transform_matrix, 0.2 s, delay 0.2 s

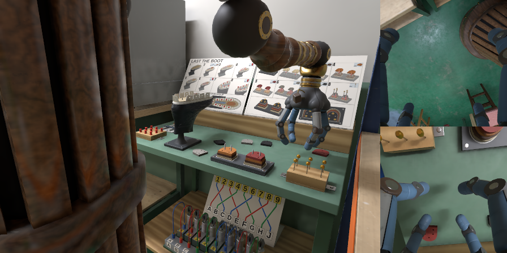R 498 -464 72, -11 5 -99, 94 33 -9, 78, tips 0 -49 179, 48 0 179, 0 49 179, -49 0 179. L 348 352 277, 0 0 -100, 0 -100 0, 195, tips 0 110 179, 110 0 179, 0 -110 179, -110 0 179. Base. Camera -295 -320 321, 92 29 -27, 30 -96 0
right matrix: -0.323 0.939 -0.113 0.498 0.942 0.331 0.055 -0.464 0.089 -0.089 -0.992 0.072; gripper: 0.078; thumb: 0.000 -0.049 0.179; index: 0.048 0.000 0.179; middle: 0.000 0.049 0.179; ring: -0.049 0.000 0.179
left matrix: 1.000 -0.002 0.005 0.348 -0.002 -1.000 -0.001 0.352 0.005 0.001 -1.000 0.277; gripper: 0.195; thumb: 0.000 0.110 0.179; index: 0.110 0.000 0.179; middle: 0.000 -0.110 0.179; ring: -0.110 0.000 0.179
base: 0.000 0.000 0.000

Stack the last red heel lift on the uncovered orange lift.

right matrix: -0.289 0.955 -0.066 0.556 0.956 0.291 0.034 -0.538 0.052 -0.054 -0.997 0.048; index: 0.049 0.000 0.179
left matrix: 1.000 -0.002 0.005 0.348 -0.002 -1.000 -0.002 0.352 0.005 0.002 -1.000 0.277
